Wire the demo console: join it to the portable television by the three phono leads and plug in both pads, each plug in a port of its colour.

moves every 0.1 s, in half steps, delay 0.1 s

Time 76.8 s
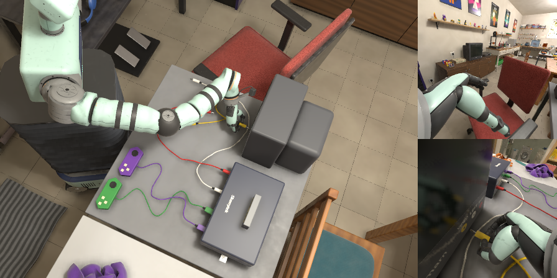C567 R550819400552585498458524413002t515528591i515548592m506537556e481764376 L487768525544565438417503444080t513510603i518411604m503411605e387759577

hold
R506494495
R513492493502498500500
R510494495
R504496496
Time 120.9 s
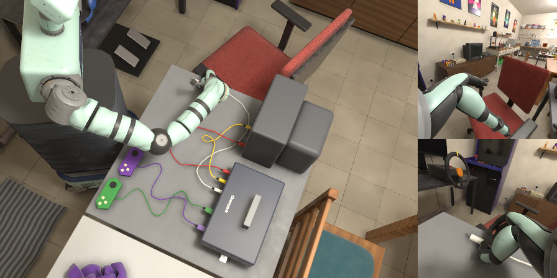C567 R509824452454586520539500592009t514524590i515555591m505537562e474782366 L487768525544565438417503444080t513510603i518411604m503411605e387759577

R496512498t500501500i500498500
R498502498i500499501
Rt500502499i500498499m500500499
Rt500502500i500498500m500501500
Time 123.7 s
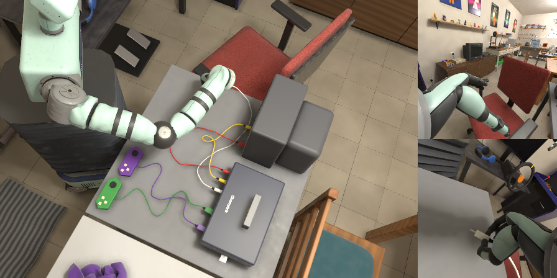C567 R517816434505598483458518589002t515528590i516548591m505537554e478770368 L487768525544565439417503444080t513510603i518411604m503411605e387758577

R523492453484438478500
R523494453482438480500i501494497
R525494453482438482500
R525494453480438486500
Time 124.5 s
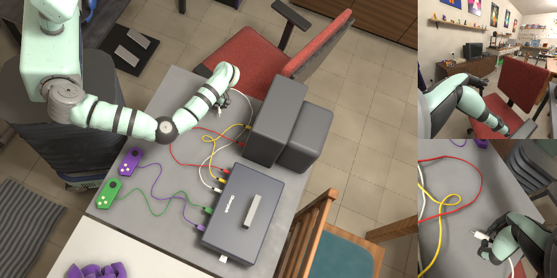C567 R530814414547587484413549510002t514528590i516548592m505538553e480765370 L487768525544565439417503444080t513510603i518411604m503411605e387759577

R525496455474438497500
R523496455472440499500
R523496455468440503500
R522494457466442506500t502507497
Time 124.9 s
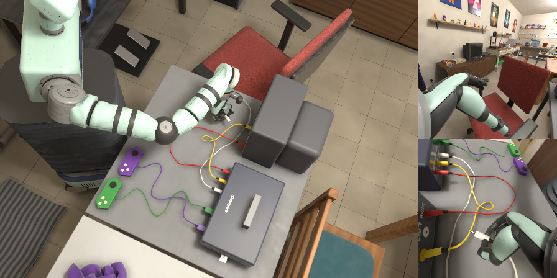C567 R536814405554584491421546460002t514528590i516548592m505538553e480765369 L487768525544565439417503444080t513510603i518411604m503411605e387759577

R520490460465444508500
R518490460465448510500
R516492464467452510500e502498500
R517510470471462509500e501506506
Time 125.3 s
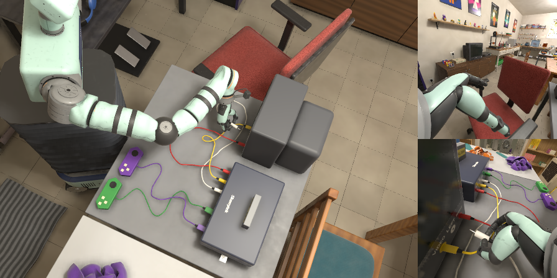C567 R541812396551586491443526422002t515528590i516548592m505538553e480766369 L487768525544565438417503444080t513510603i518411604m503411605e387759577

R516528476479474508500
R514528484488486505500t501506497i501495497
R513518489i501494497
R505510493
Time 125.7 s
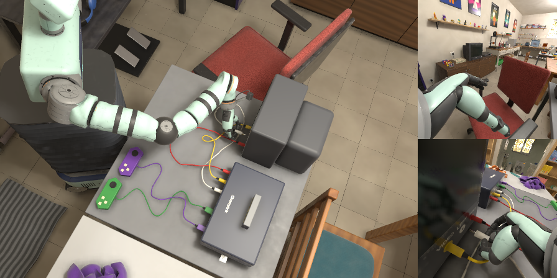C567 R545818392547587488457511411002t515528590i516548592m505538553e480768371 L487768525544565439417503444080t513510603i518411604m503411605e387759577

Rt500505498i500495498
R498496498500500498500t500503499i500497499
R498496498m500500501
Rm500499502
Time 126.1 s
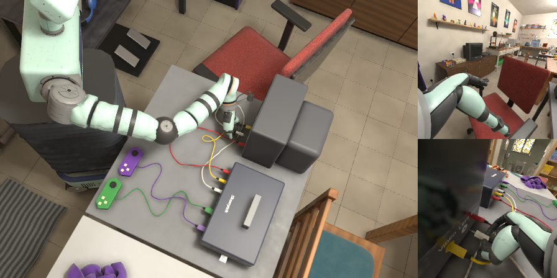C567 R546819391548587488457512411002t515528590i515548592m505538553e479769371 L487768525544565439417503444080t513510603i518411604m503411605e387759577

hold
hold
R504496496
R510498495
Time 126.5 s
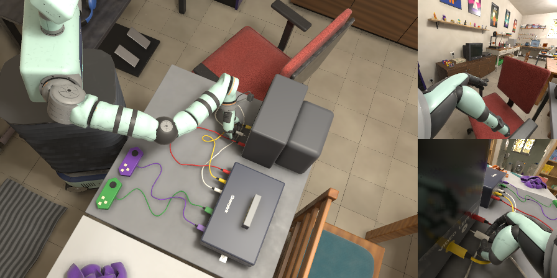C567 R546819391548587488457512411002t515528591i515548592m505537555e479769371 L487768525544565438417503444080t513510603i518411604m503411605e387759577

R508498497
R504496498
R504496496
R504496496
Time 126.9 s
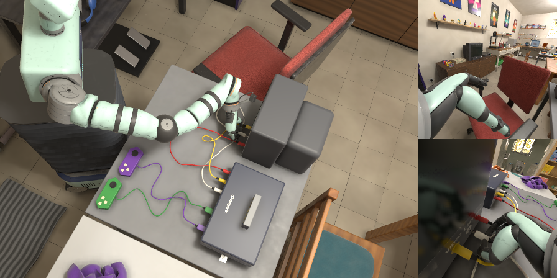C567 R548819391548587488457511411002t515528591i515548592m505537555e480769373 L487768525544565439417503444080t513510603i518411604m503411605e387759577

hold
R500496496
hold
hold
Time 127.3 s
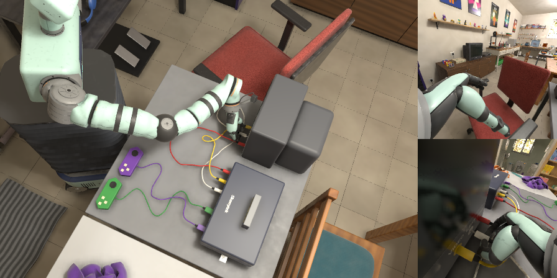C567 R549819390548587488457512411002t515528591i515548592m505537555e480769374 L487768525544565439417503444080t513510603i518411604m503411605e387759577

hold
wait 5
R498498496
hold
hold
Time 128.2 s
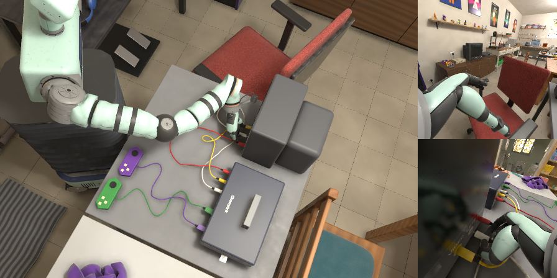C567 R549819390548587488457512411002t515528591i515548592m505537555e480769373 L487768525544565438417503444080t513510603i518411604m503411605e387759577

hold
Rt501505498i501495497m500500501
R498496498t501508496i502492495
R500496498t501509496m500501499
R502496498i502491495
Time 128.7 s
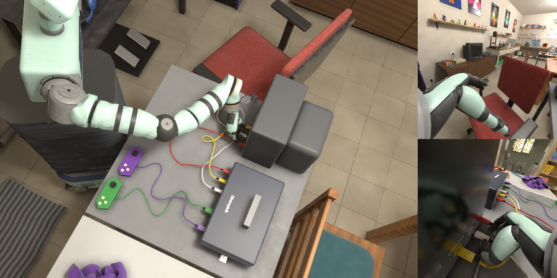C567 R549819390548587488457512411001t515528590i516548592m505537556e480769373 L487768525544565438417503444080t513510603i518411604m503411605e387759577

R504496498t501510496m500500498
R506496495t501511495i501489494m500500498
R506496495t502513494i501487492
R506498495t503514492i502485490
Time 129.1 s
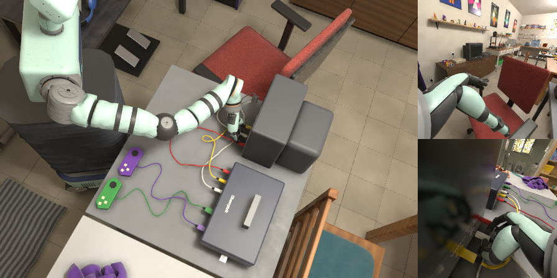C567 R550819390548587488457512411001t514529590i516548592m505537553e480769374 L487768525544565438417503444080t513510603i518411604m503411605e387759577

R506498495t503516491i503484489
R505496493t504518490i504483488
R505496493t504517490
R507498493
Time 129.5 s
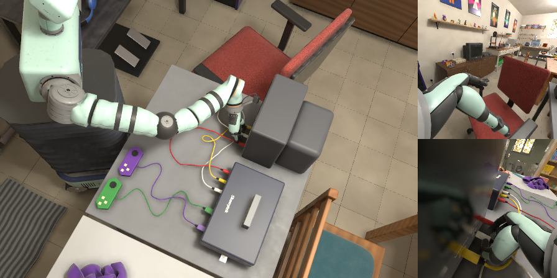C567 R551819390548587488457512411000t514530590i515548592m505538553e480769375 L487768525544565438417503444080t513510603i518411604m503411605e387759577

R509498493
R509496493
R509498493
hold
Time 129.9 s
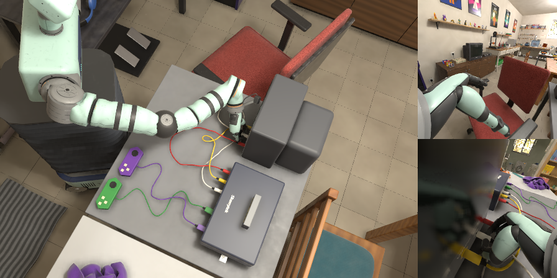C567 R552818389548587488457512411000t514530590i515548592m505538553e480769376 L487768525544565438417503444080t513510603i518411604m503411605e387758577

R503498494
hold
hold
R500498496t502509496i502490495
R496498496t500499500i500499500
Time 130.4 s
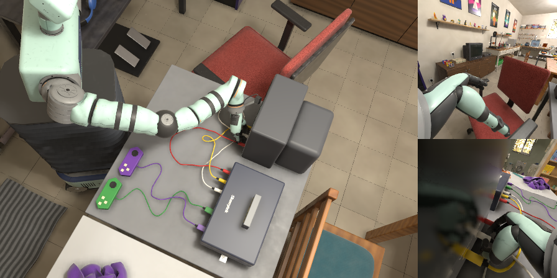C567 R552819389548587488457512411000t514530590i515548592m505538553e480769377 L487768525544565438417503444080t513510603i518411604m503411605e387758577

Ri500501500
Rt500499500i500502500
Rt500498500i500503500
hold
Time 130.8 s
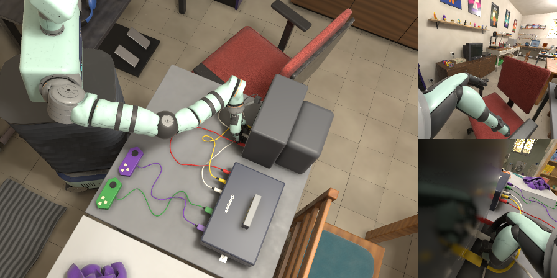C567 R552818389548587488457511411003t513528590i515549592m505538553e480769376 L487768525544565438417503444080t513510603i518411604m503411605e387758577

Rt500497500i499503500
hold
R498496498t500497500i499503500
R492484501
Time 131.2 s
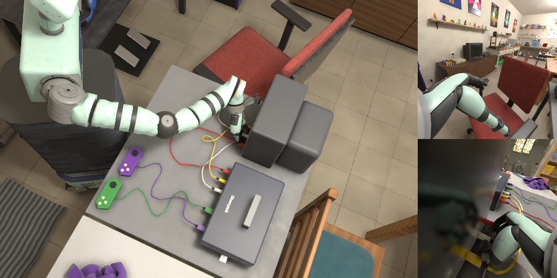C567 R552818389548587488457511411004t513527589i515550591m505538553e480769376 L487768525544565438417503444080t513510603i518411604m503411605e387759577

R484468502i499503500
R463462508500498496500t501500500m500499502
R443462516495494492500t500498501i499504500m500500505
R440468518491488487500t500492502i499509500m500500505e498470458
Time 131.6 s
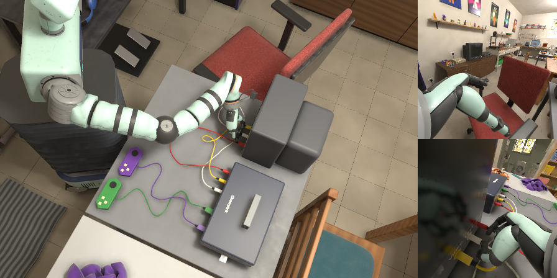C567 R547812391550586488459512410008t514525589i515553592m505537554e480767371 L487768525544565438417503444080t513510603i518411604m503411605e387759577

R444474522486482481500t499490502i498512500m500500505e501454470
R448480522484480482500t500491501i499509500m500500505e502454484
R450480521484482482500t500494500e504456496
R456482519486484483500t500497499m500500503e504456504
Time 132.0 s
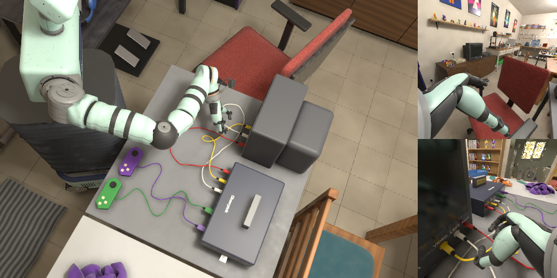C567 R536807396564576487473507404023t513515591i513565592m505537560e479758363 L487768525544565438417503444080t513510603i518411604m503411605e387759577

R461486516488486485500e505460510
R471488511491490489500e505468514
R481490506495494492500e503478512
R490494503498496496500
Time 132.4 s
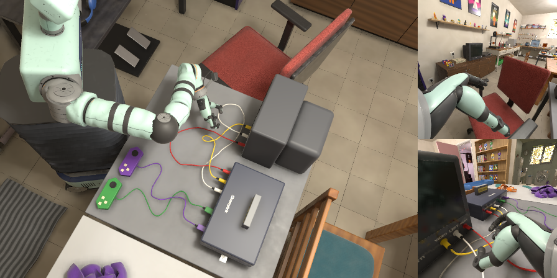C567 R529804399573568488483501401025t513513590i513565592m505537562e480749364 L487768525544565438417503444080t513510603i518411604m503411605e387759577

hold
hold
hold
R494498479500502504500t500505500i500495500
R489500457501504506500
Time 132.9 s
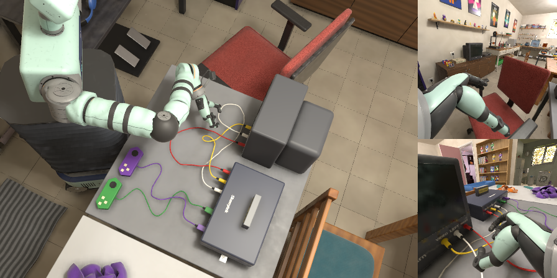C567 R528804400574567489484501401025t513513590i513565592m505537562e480748365 L487768525544565438417503444080t513510603i518411604m503411605e387758577

R485500437503506506500i501495500
R484500421503508508500i501495500
R482502409503510510500
R482504403503510512500t500501500
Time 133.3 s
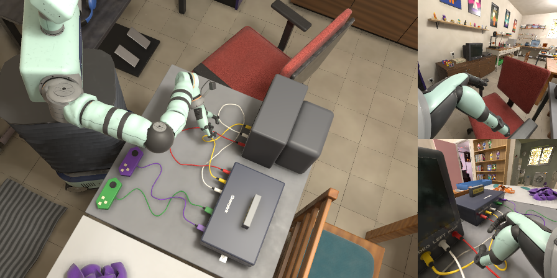C567 R525804387570571487480501402018t513518590i514560592m505537562e476747354 L487768525544565438417503444080t513510603i518411604m503411605e387759577

R482502403503510512500t501503500
R480502402503512512500t501500500i500498499
R482502401503512512500t500502499i500496498m500500498
R482502403503510512500t500499500i500500499m499500500
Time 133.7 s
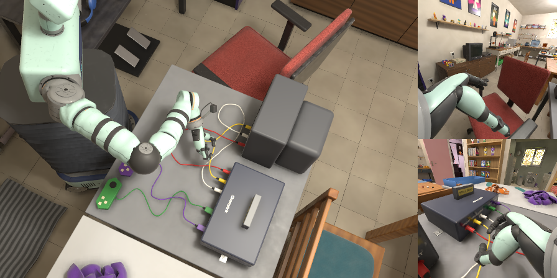C567 R521806366562577484472502404014t514520591i515557592m505537562e467746338 L487768524544565438417503444080t513510603i518411604m503411605e387759577

R480502404503510512500t500502500i500502500m500500501
R480504404501510512500m500500501
R480504404501510512500
R482502403503510510500i500500501
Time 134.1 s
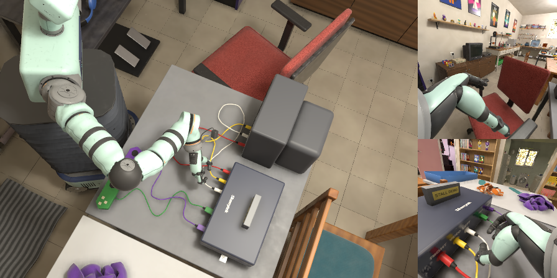C567 R517807344553583481465501406013t514521590i515557591m505537562e455744326 L487768524544565438417503444080t513510603i518411604m503411605e387759577

R486504403503510510500
R490512409503508510500
R505528435503506506500
R518540462
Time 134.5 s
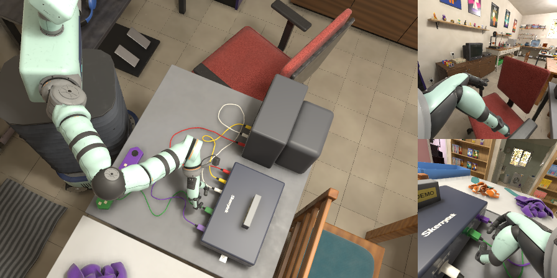C567 R514810323545587480458500409013t514522590i514557592m505537562e446742320 L487768524544565439417503444080t513510603i518411604m503411605e387758577

R514538484
R504528498498500500500
R498514502
R498502500500500500500
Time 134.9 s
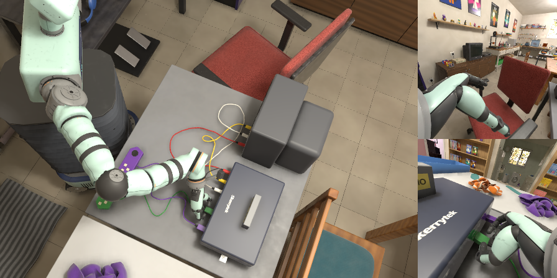C567 R517818318543588479457500410013t514522590i515557592m505537562e448747321 L487768524544565439417503444080t513510603i518411604m503411605e387758577

hold
hold
hold
hold
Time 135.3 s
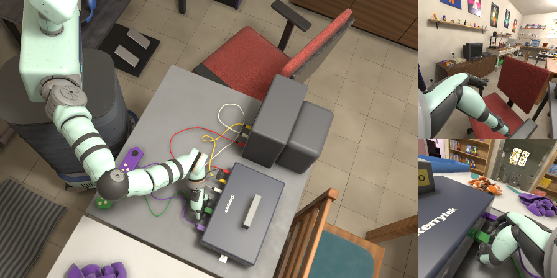C567 R516819318543588479457500410013t514522590i515557592m505537562e448747321 L487768524544565439417503444080t513510603i518411604m503411605e387758577

R498496502
R500496504
hold
hold
hold
